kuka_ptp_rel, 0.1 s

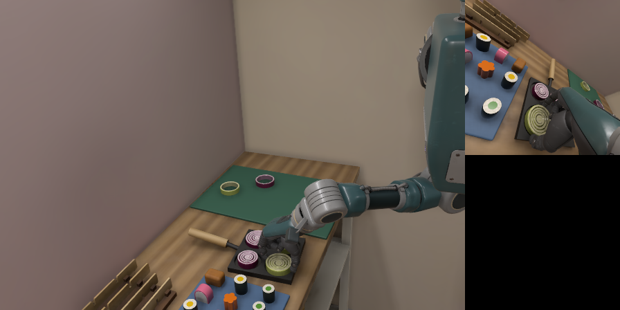R joints -8 17 -38 120 -24 -81 56, 375 -58 28, 2 -1 -100, 97 -26 2, 39, tips 15 10 124, 15 85 125, 7 43 72, -10 40 64, -21 39 58. Torso joints 797. Base. Camera 149 622 660, 38 -82 -43, -92 -38 -9

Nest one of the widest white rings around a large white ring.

GRIP(42.9)
SET_thumb({thumb_x 0.0, thumb_y -1.1, thumb_z 0.0})
SET_index({index_x 0.0, index_y 1.1, index_z 0.0})
